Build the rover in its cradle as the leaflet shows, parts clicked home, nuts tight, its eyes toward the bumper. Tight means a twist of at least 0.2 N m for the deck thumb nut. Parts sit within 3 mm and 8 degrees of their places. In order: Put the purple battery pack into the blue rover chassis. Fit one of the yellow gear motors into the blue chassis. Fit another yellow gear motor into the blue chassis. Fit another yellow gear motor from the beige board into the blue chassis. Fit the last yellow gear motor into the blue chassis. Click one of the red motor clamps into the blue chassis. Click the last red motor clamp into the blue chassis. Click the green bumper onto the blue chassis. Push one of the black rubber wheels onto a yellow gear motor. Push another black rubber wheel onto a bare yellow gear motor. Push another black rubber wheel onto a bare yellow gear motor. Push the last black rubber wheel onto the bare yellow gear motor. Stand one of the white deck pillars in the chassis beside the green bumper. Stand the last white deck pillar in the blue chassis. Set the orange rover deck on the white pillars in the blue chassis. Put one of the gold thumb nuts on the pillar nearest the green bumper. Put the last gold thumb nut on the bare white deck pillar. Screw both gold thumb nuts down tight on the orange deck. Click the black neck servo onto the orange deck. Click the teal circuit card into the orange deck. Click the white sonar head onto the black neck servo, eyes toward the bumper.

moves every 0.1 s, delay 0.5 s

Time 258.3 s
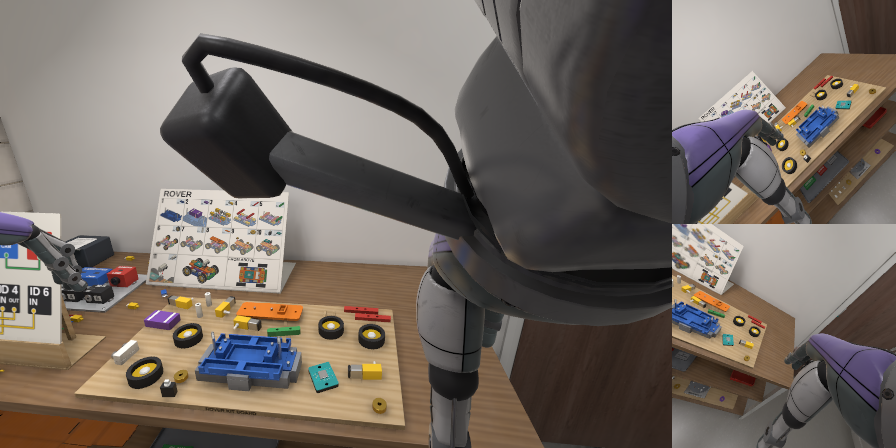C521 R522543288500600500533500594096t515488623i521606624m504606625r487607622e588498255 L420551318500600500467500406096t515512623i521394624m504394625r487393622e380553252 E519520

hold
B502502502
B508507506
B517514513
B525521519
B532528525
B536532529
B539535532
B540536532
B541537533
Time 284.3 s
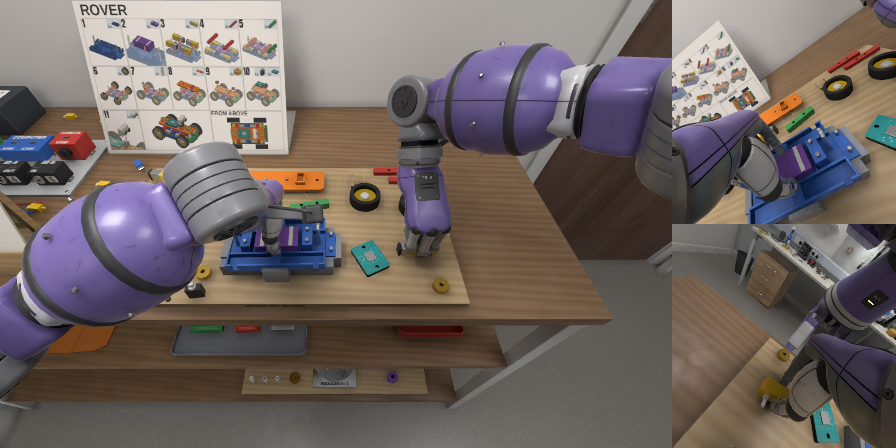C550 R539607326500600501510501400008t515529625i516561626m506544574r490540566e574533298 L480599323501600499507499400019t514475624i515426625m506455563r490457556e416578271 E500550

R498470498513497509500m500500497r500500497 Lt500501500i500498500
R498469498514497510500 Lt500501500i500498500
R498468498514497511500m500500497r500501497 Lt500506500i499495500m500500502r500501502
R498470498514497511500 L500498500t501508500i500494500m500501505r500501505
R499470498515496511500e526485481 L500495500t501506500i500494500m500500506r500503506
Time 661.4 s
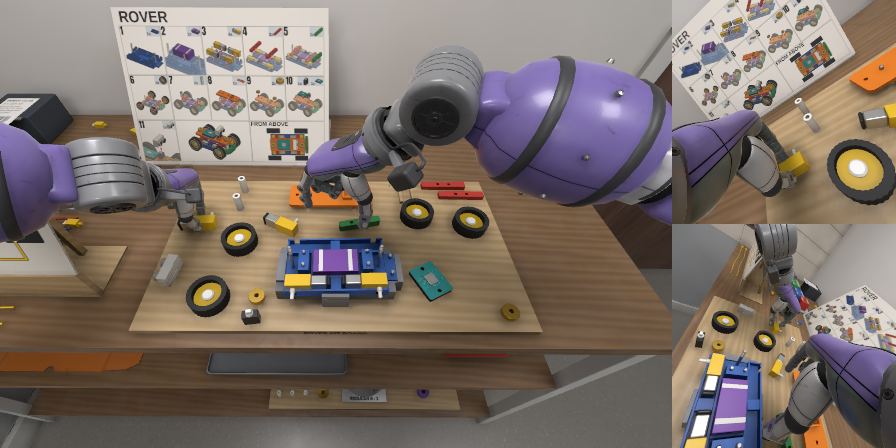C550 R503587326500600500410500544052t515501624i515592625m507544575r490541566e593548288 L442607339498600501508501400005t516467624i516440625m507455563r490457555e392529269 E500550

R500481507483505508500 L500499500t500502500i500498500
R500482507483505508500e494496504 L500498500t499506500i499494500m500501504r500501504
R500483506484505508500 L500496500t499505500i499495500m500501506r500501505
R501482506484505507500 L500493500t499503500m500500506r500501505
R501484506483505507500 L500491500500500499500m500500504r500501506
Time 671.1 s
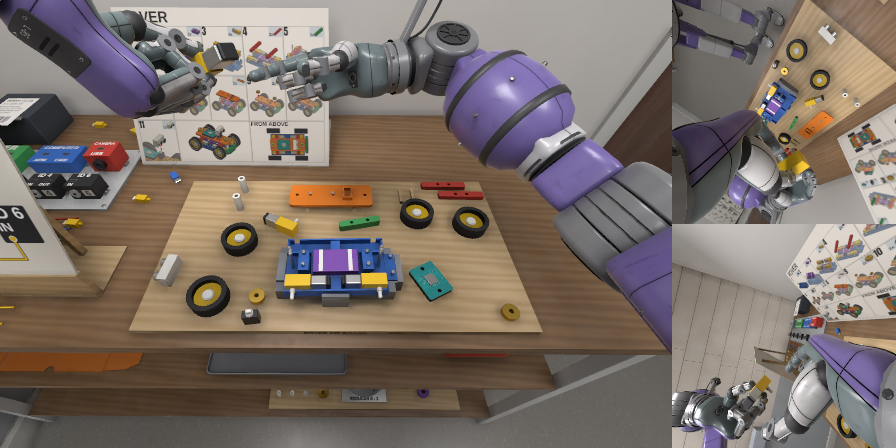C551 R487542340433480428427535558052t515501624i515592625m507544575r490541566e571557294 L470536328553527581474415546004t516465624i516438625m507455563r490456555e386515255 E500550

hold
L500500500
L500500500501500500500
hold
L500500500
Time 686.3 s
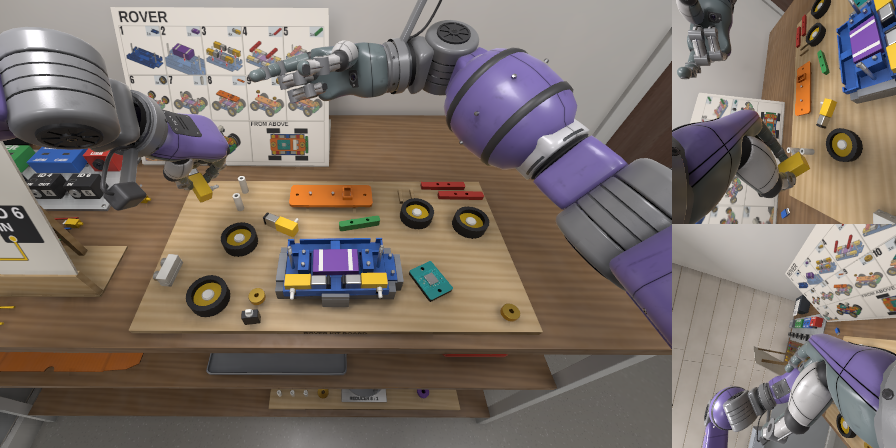C550 R488542340433480428427535558052t515501624i515592625m507544575r490541566e572556294 L452579335462588529425489434005t515468624i516440625m506455563r489457555e392514266 E500550

L504486496505517508500
L504485496506517508500
L504487497506516507500
L503492498503510505500
hold
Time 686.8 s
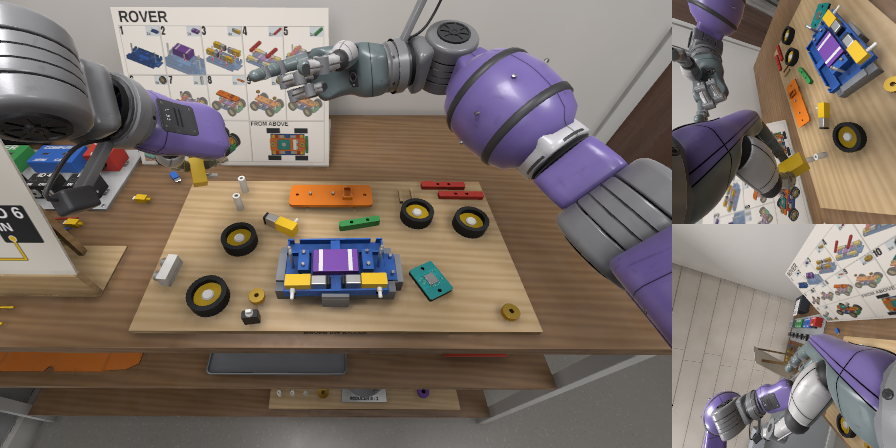C550 R488542340433480428427535558052t515501624i515592625m507544575r490541566e572556294 L455570334462576553409481462005t515468624i516440625m506455563r489457555e389514262 E500550

hold
L500501500500500500500
L500499500501501500500
L501494499503507503500
L503489498505514506500e497504495
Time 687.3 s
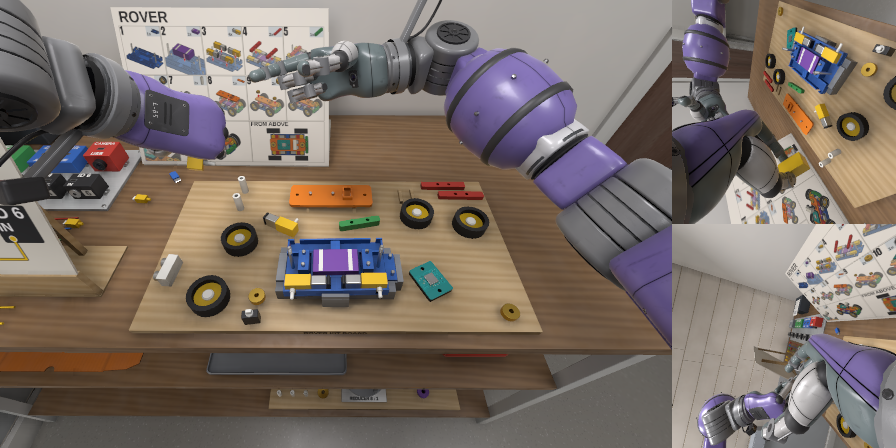C550 R488542340433480428427535558052t515501624i515592625m507544575r490541566e572557294 L457564333468567568405472483005t515468624i516440625m506455563r489457555e388513259 E500550

L503487497505517508500
L503486497505517509500
L503485497506517509500
L504486497506517508500e497503495
L504486497506517508500e497505496
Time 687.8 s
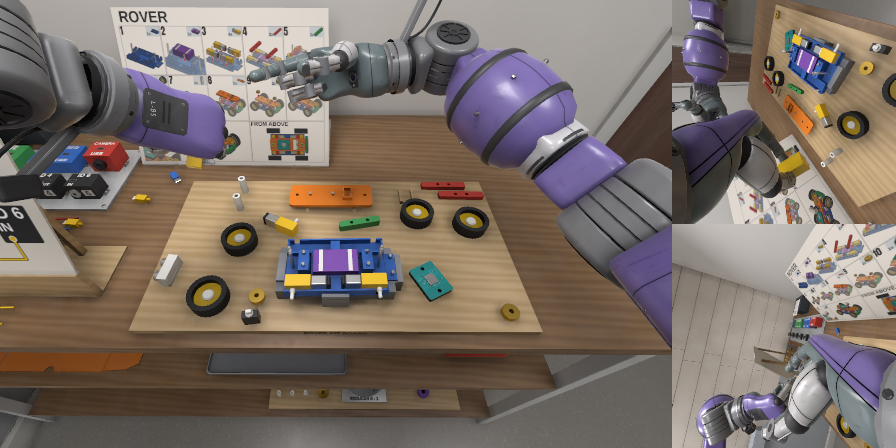C551 R488542340433480428427535558052t515501624i515592625m507544575r490541566e572556294 L458562333471564572405470489005t515468624i516440625m506455563r489457555e387514258 E500550

L503486498506517508500e498501496
L503485498506517508500
L503485498506518509500
L503486498506517509500
L503485499506517508500e499504500
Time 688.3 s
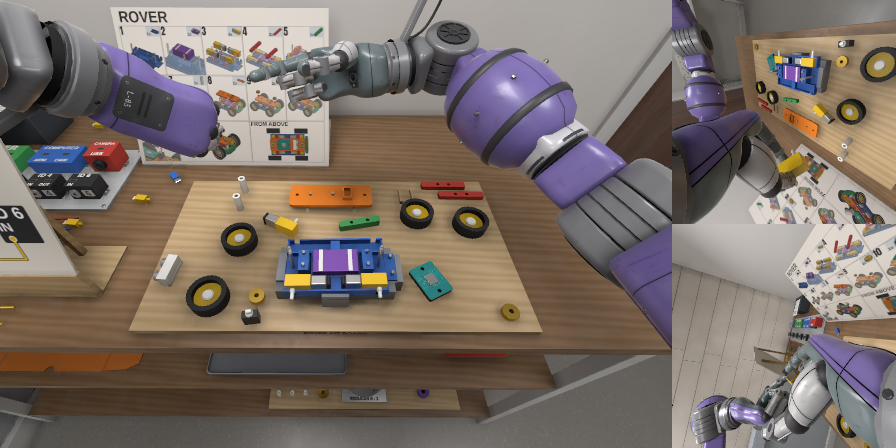C550 R487542340433480428427535558052t515501624i515592625m507544575r490541566e572557294 L460554332487552584411456514005t515468624i516440625m506455563r489457555e386515255 E500550

L503485498506517508500
L503486498506518509500
L503485499506518509500
L503485499506517508500
L504486499506517508500
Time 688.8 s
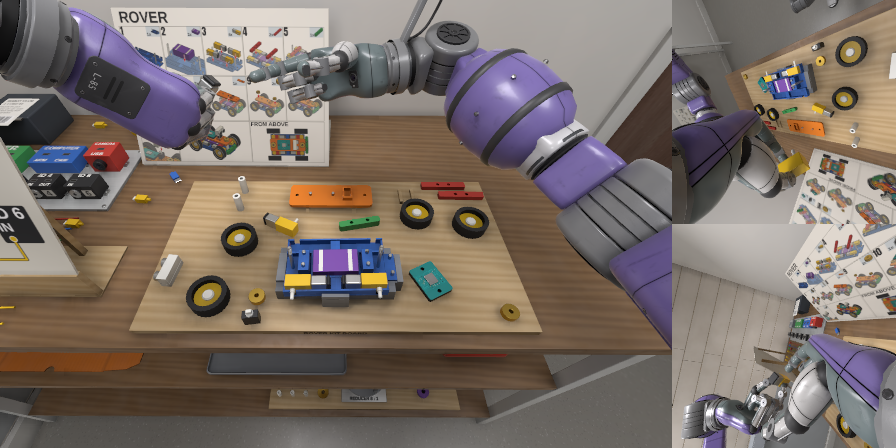C551 R488543340433480428427535558052t515501624i515592625m507544575r490541566e572557294 L463546331507542591427440533005t515468624i516440625m506455563r489457555e385515254 E500550

L504488498507517508500
L505493498508517507500
L507497498509517506500
L508503497509517506500
L509506497510517505500e499503499
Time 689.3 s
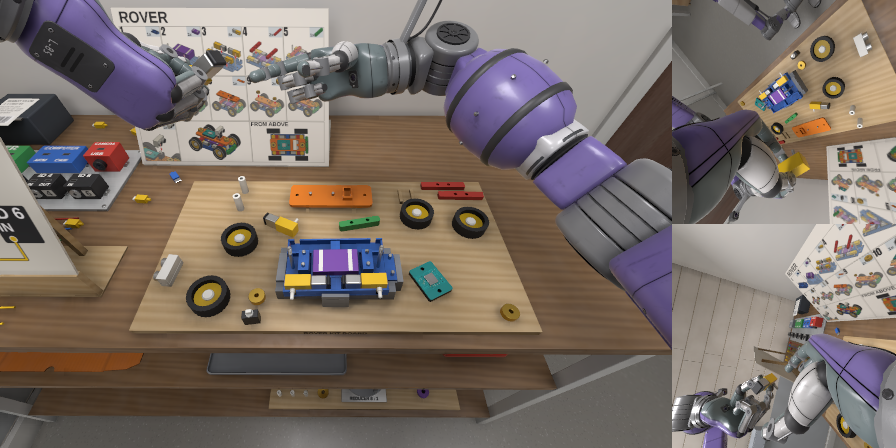C551 R487543340433480428427535558052t515501624i515592625m507544575r490541566e572557294 L465539330530535589450427546005t515468624i516440625m506455563r489457555e386514254 E500550

L510508497511517504500e499504499
L511508498510516503500e500503501
L513508505507510502500
L515508511504506501500
L511505509
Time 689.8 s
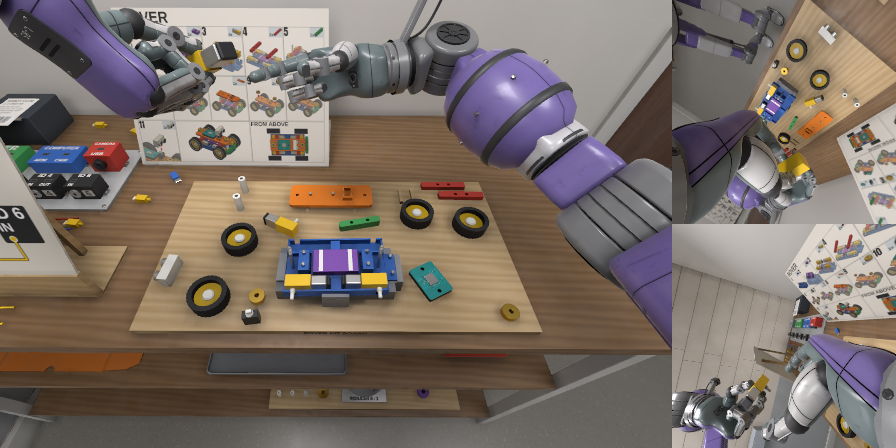C551 R487543340433480428427535558052t515501624i515592625m507544575r490541566e572557294 L469536329552527581474415546005t515468624i516440625m506455563r489457555e386515255 E500550

hold
hold
hold
R503496497505498498500
R507492494511497495500
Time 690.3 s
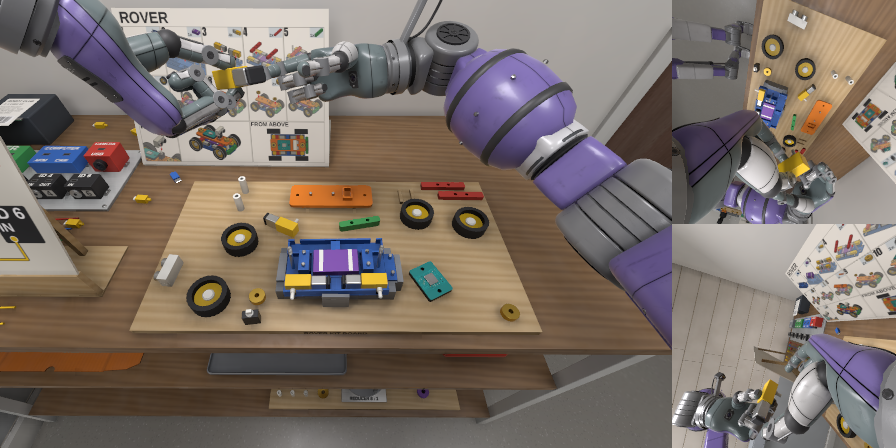C551 R487543340433480428427535558052t515501624i515592625m507544575r490541566e572557294 L477540330567520572486409538005t515468624i516440625m506455563r489457555e387516259 E500550

R509494493515496494500
R508500493516495493500e507484503
R507506495516495492500
R505510496517495492500 L500499501499499500500
R504514496518495492500 L499495506496495499500
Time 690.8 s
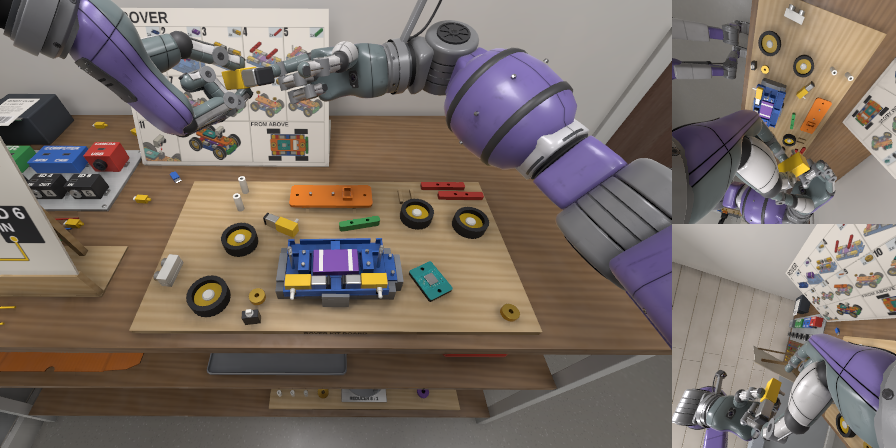C551 R488542339434485426427534559052t515501624i515592625m507544575r490541566e573554295 L477540331567520572486409538005t515468624i516440625m506455563r489457555e387516259 E500550

R504515496517495492500 L499491512492491498500
R504516496517495492500 L499491515489489497500
R504516496517495492500 L499495515488487497500
R503515495517495493500 L499503512487486497500
R503515495517495493500 L500510510487485496500
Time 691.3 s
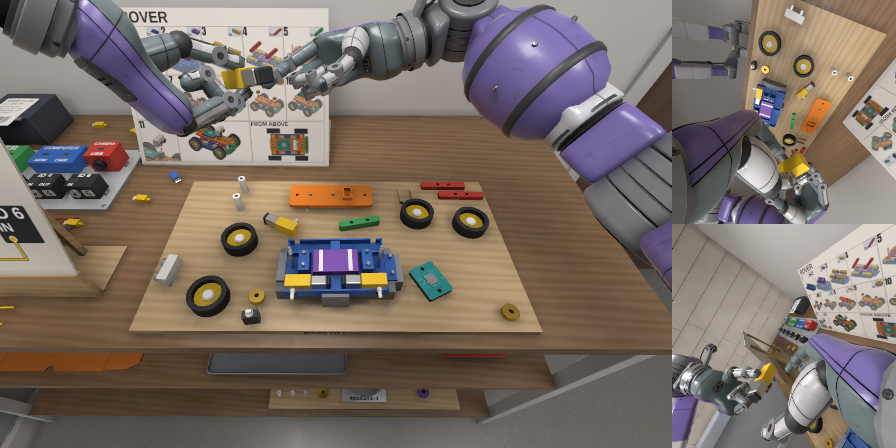C551 R492545336441517421425526562052t515501624i515592625m507544575r490541566e575548296 L477540331566521572485409539005t515468624i516440625m506455563r489457555e388515260 E500550

R503516495517495492500 L500517509487485496500e507495508
R503516496517495492500 L500520508487486496500
R503516495517495492500 L500520507487486496500
R503516494517495492500e510495497 L500521507487486497500
R503516494517495492500 L500522508487486497500
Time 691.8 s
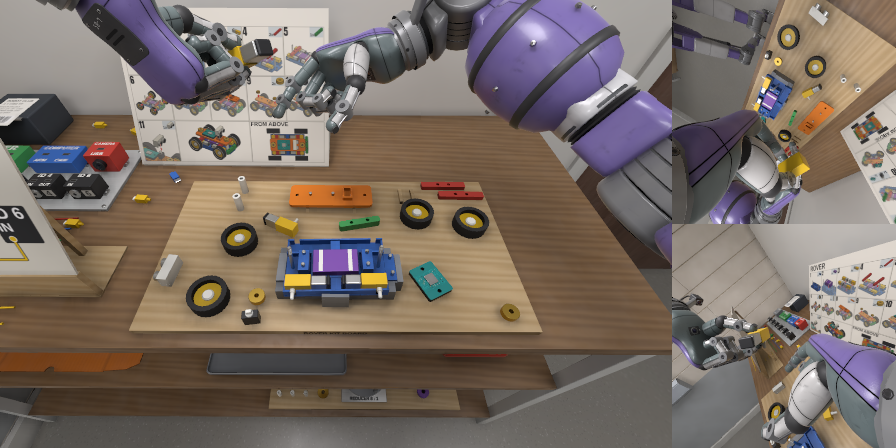C551 R494554334451545426423518562052t515501624i515592625m507544575r490541566e577547295 L476538338552532579472418551005t515468624i516440625m506455563r489457555e392512265 E500550

R503516494517495493500 L500521508487486496500
R503517495517495493500 L500521508488486496500
R503517494517495492500 L500521508487486496500
R504517494517495492500 L500521508487486497500
R504517493517495492500 L500522508487486497500e509502510
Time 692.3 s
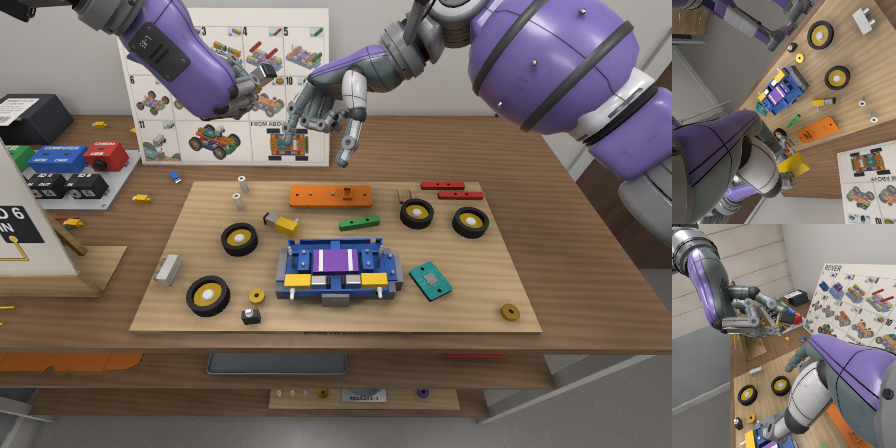C551 R497564332467575442419509558052t515501624i515592625m507544575r490541566e582545294 L475550343532550580451436559005t515468624i516440625m506455563r489457555e397511271 E500550

R504517493518495492500 L500522508487486496500t504474490i505526488e510501510
R505516492517495493500 L500520508488487496500e509505510
R505517492517495493500 L500521509487486496500e510507511
R505517493516495493500 L500521509487486496500
R504519494512496494500e508501495 L499523509487486497500
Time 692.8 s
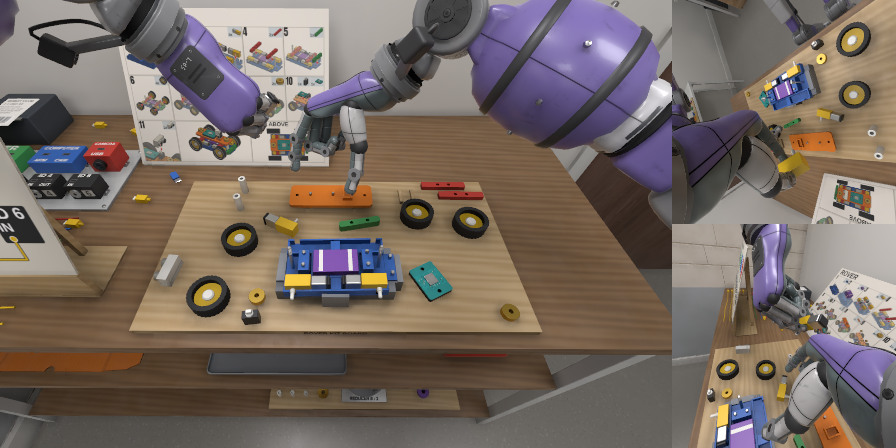C551 R499574330483593466415504552052t515501624i515592625m507544575r490541566e587545291 L474562347516567573432454557005t515468624i516440625m506455563r489457555e401514277 E500550

R502518496508498496500 L499521509488486497500
R501512498504499498500 L499521509487486496500
L499522509487486496500
R500500500 L500521510488486496500
L499522510488486497500
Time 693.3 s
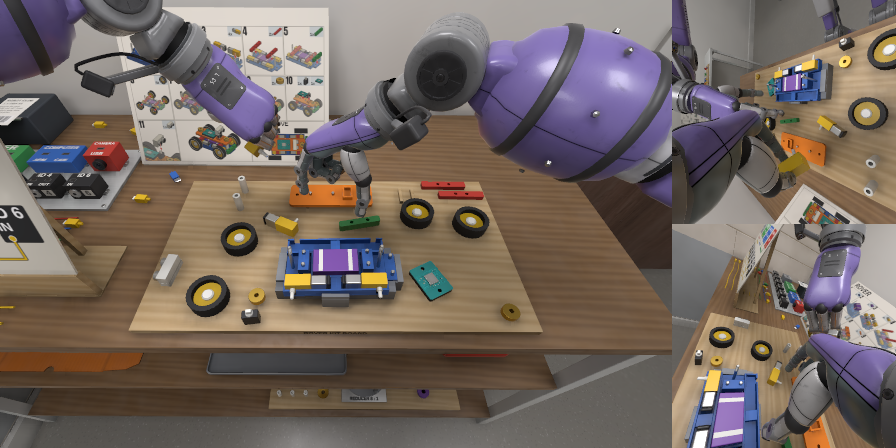C551 R502583327497600495411500545052t515501624i515592625m507544575r490541566e592546288 L474574350505582557416472546005t515468624i516440625m506455563r489457555e406516282 E500550

L499522510487486497500
L498521511487486496500
L498521512487485496500e518513512
L498521513487486496500
L498521513488486497500
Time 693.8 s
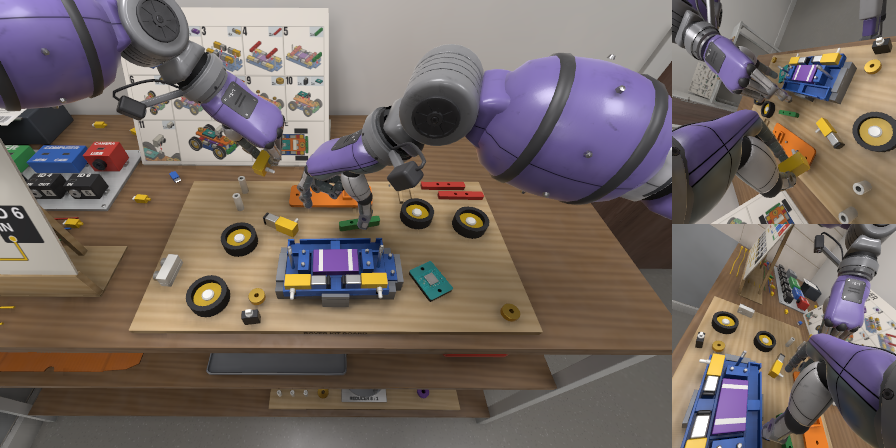C551 R503587326500600500410500544052t515501624i515592625m507544575r490541566e593547288 L473584354499592539406486530005t515468624i516440625m506455563r489457555e411522287 E500550

L498521512488487497500
L499521509491489497500
L499520506494493498500
L499513503
L500505501500499500500
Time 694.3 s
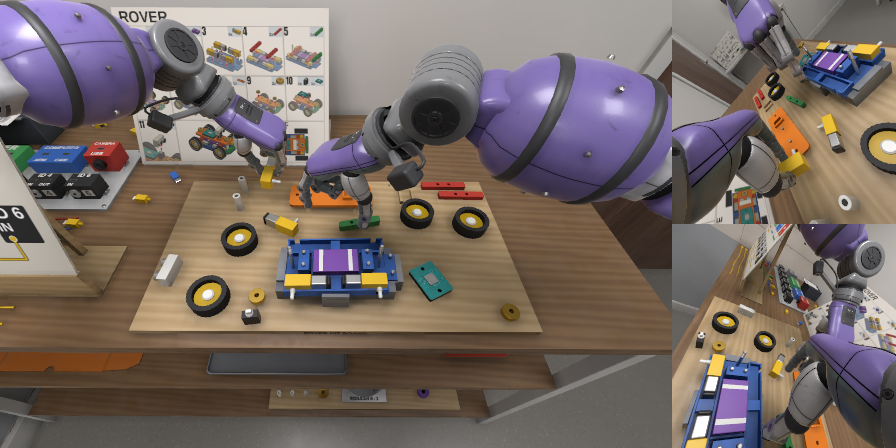C550 R503587326500600500410500544052t515501624i515592625m507544575r490541566e593547288 L472597360499599513400498505005t515468624i516440625m506455563r489457555e422532294 E500550

hold
hold
L502488499500497500500
L504478497500492500500
L506476493500487501500e478473492
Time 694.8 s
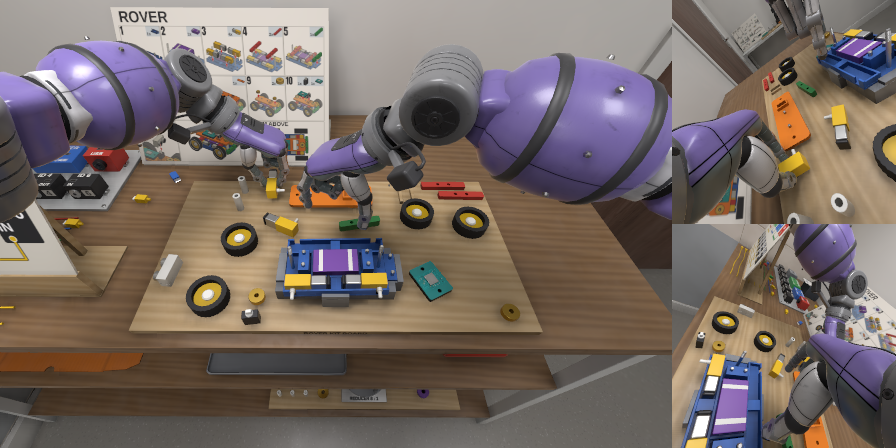C551 R503587326500600500410500544052t515501624i515592625m507544575r490541566e593547288 L472606363501600501400501492005t515468624i516440625m506455563r489457555e429539296 E500550

L508480490500483500500e477471490
L507483488500480500500
L502486487500480499500
R500500500 L495489487500480499500
L489493486500480500500
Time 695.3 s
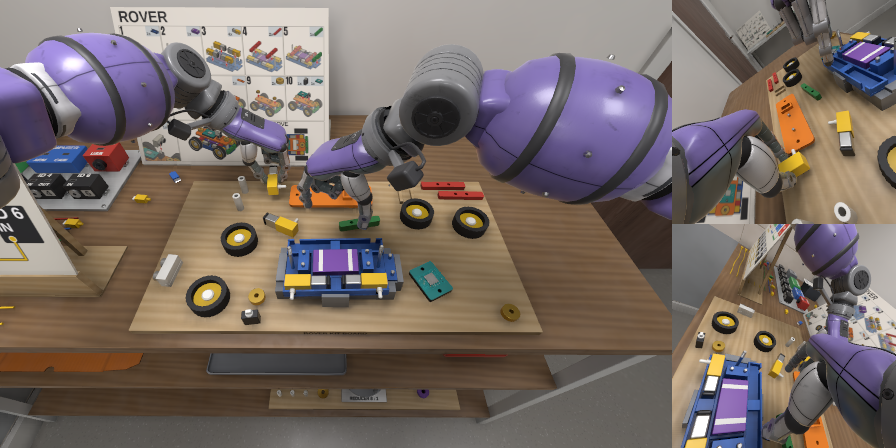C551 R503587326500600500410500544052t515501624i515592625m507544575r490541566e593547288 L473600362501600501401501484005t515468624i516440625m506455563r489457555e423532294 E500550

L485495485500480500500e482479484
L482497485499480500500e482483483
L480498485499480500500e484484483
L481498486500480500500e486486484
L481500486500480500500e485492484
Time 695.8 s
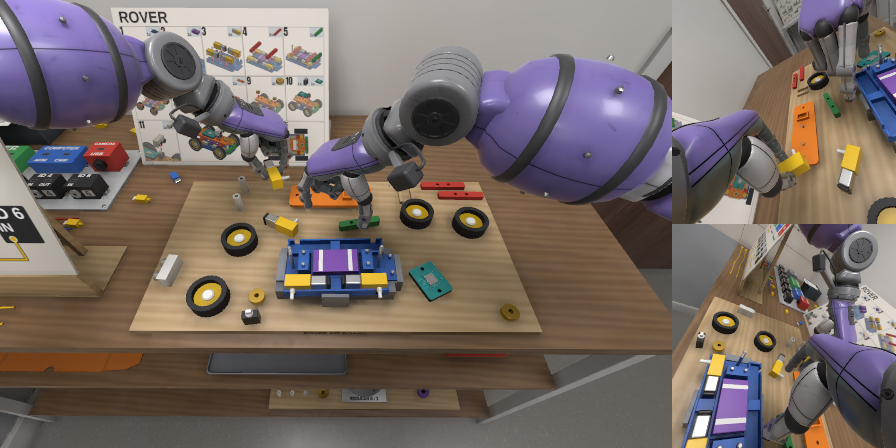C550 R503587326500600500410500544052t515501624i515592625m507544575r490541566e593547288 L473593356500600501413501450005t515468624i516440625m506455563r489457555e412518287 E500550

L481501488500480500500e483500484
L480505490500479500500e481512485
L480508491500479500500e479524485
L479510493500479500500e481526486
L479512494500480500500e485526489
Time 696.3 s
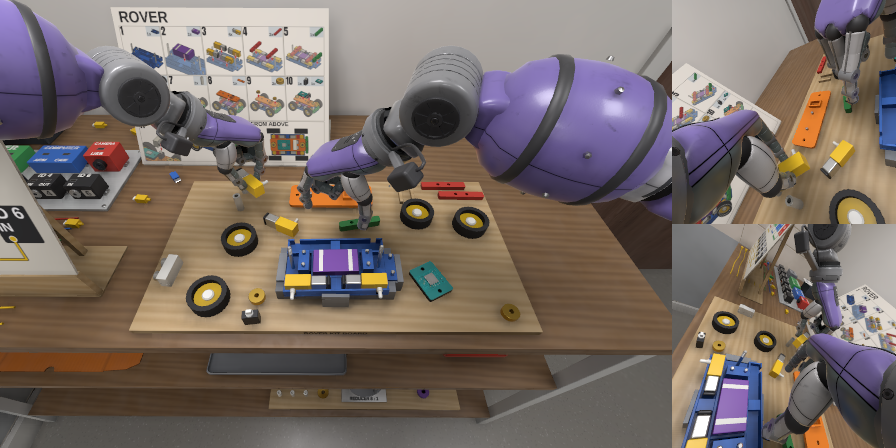C551 R503587326500600500410500544052t515501624i515592625m507544575r490541566e593547288 L464592348500600501436501423005t515468624i516440625m506455563r489457555e404510278 E500550

L480512495500480500500
L479513495500479500500
L480513495500480501500
L481513494500482501500
L486515495500486500500
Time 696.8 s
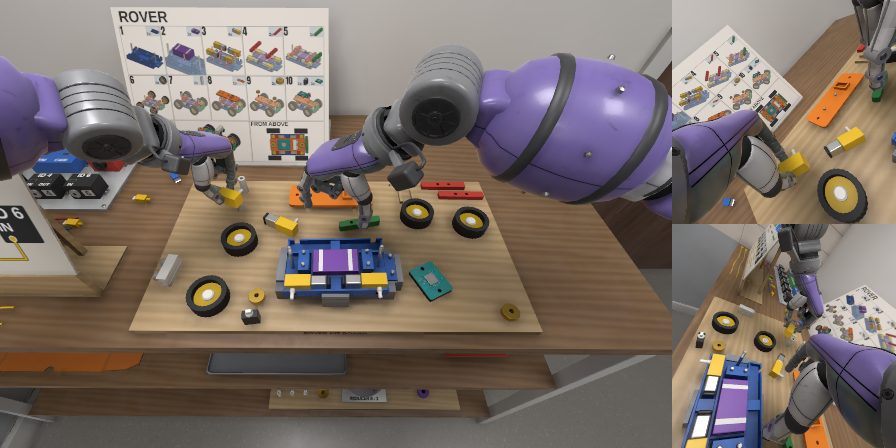C550 R503587326500600500410500544052t515501624i515592625m507544575r490541566e593547288 L454595343500600501468501405005t515468624i516440625m506455563r489457555e394521271 E500550

L490517497500490500500
L495511499500495500500
L498504500
hold
L500500500500500501500
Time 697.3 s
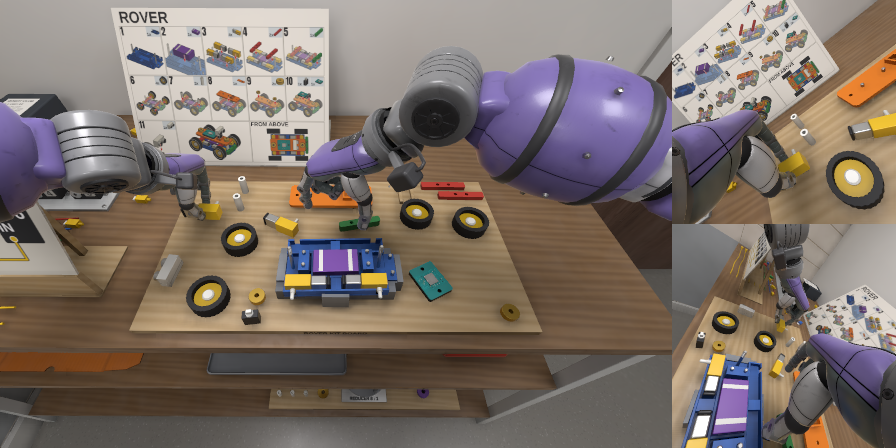C551 R503587326500600500410500544052t515501624i515592625m507544575r490541566e593547288 L443602340499600501502501400005t515468624i516440625m506455563r489457555e391527268 E500550

hold
hold
hold
L501501500
L501503500
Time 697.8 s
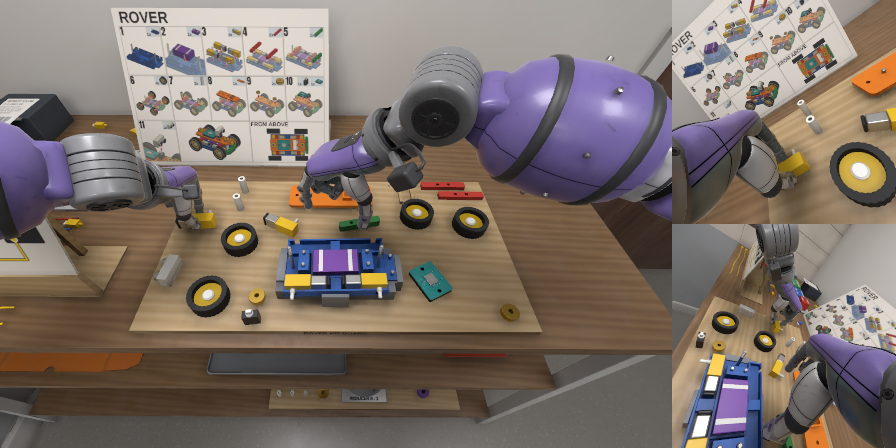C550 R503587326500600500410500544052t515501624i515592625m507544575r490541566e593547288 L441606340499600501509501400005t515468624i516440625m506455563r489457555e392528268 E500550

L501504500499500500500
L500503500
L500502499
hold
hold
hold
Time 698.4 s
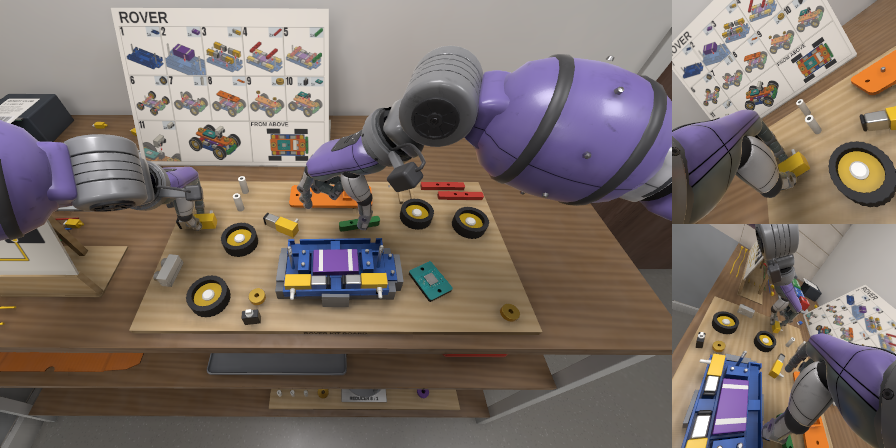C550 R503587326500600500410500544052t515501624i515592625m507544575r490541566e593547288 L441607340498600501509501400005t515468624i516440625m506455563r489457555e392529269 E500550

R500494503495501502500 Lt502486496i502514495
R500488505489503505500 Lt500499500i500501500
R500484507486504506500 Lt500501500i500499500
R500483507484505507500 L500499500t500501500i500498500
R500482508483505508500 Lt500501500i500498500
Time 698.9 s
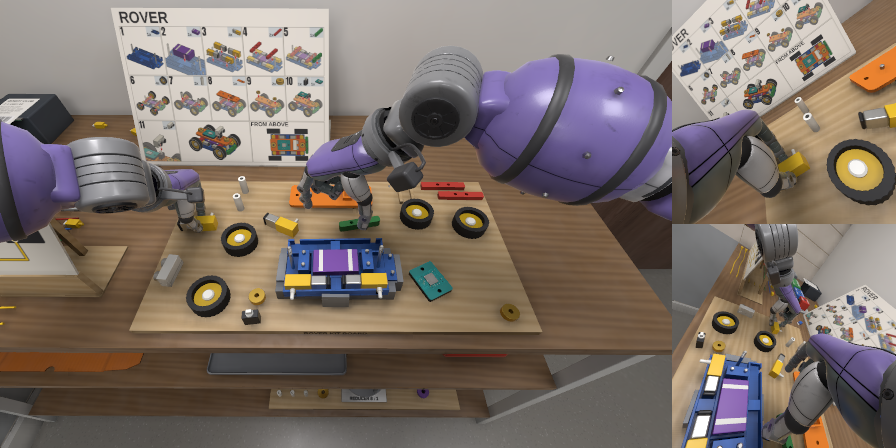C551 R503587326500600500410500544052t515501624i515592625m507544575r490541566e593547288 L442608339498600500509500400005t515468624i516440625m506455563r489457555e392529269 E500550

R500482507483505508500 Lt500502500i500498500
R500482507483505508500 L500498500t500505500i500495500m500501504r500502504
R500482506483505507500 L500497500t500504500r501503506
R501482506483505507500 L500494500m500501508r501502508
R501483506484505507500 L500491500500501499500
